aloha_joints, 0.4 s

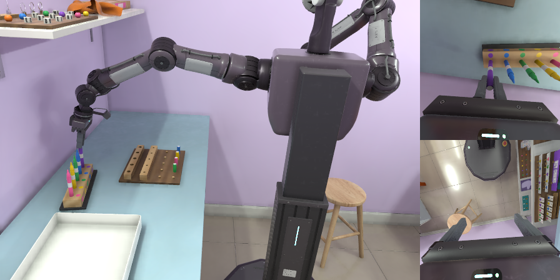R joints 144 2 -133 118 -32 33 -158, 375 -4 243, 0 0 -100, 0 100 0, 110. L joints 43 110 -108 48 -34 39 156, 6 865 149, -4 20 -98, -98 -20 0, 14. Torso joints 771. Base. Camera -1087 207 730, 90 11 -42, 14 -99 5
[0.753, 1.913, -1.880, 0.846, -0.601, 0.673, 2.718, 0.13, 2.519, 0.027, -2.313, 2.054, -0.557, 0.574, -2.752, 1.00, 0.771, 0.000, 0.000, 0.000]

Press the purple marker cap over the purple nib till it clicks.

[0.764, 1.900, -1.899, 0.833, -0.594, 0.677, 2.722, 0.22, 2.518, 0.027, -2.313, 2.054, -0.557, 0.574, -2.752, 1.00, 0.771, 0.000, 0.000, 0.000]
